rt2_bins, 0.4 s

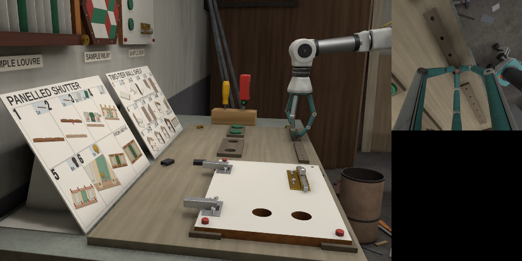R 173 -630 44, 0 0 -100, -16 99 0, 10, tips 0 -11 199, 10 6 199, -10 6 199. Base. Camera 890 503 360, -28 -93 -23, -96 29 1

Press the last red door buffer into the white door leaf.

0 129 129 134 128 128 128 255 128 128 128 128 128 128 128 128 128 128 128 128
